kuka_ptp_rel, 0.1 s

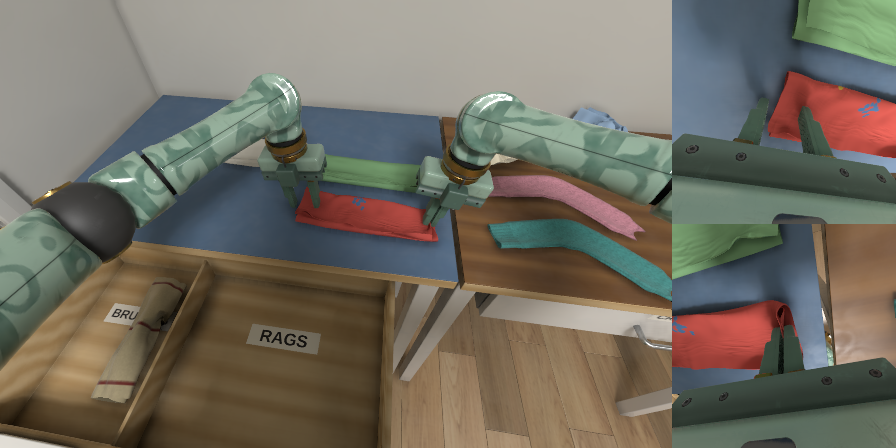R joints 94 29 -90 79 115 -92 82, 596 -139 801, 1 14 -99, -9 -99 -14, 3. L joints 80 16 -62 64 104 -113 73, 626 109 796, -1 -14 -99, -8 -99 14, 38. Torso joints 214. Base. Head 5 50. Camera 198 7 1243, 64 6 -77, 9 -100 0

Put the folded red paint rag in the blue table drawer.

R: PTP_REL {A1 -0.02, A2 -0.01, A3 0.01, A4 -0.06, A5 0.01, A6 0.00, A7 -0.06}
R: GRIP(3.7)
L: PTP_REL {A1 0.04, A2 -0.20, A3 -0.03, A4 -0.21, A5 -0.07, A6 0.04, A7 -0.02}
L: GRIP(38.0)
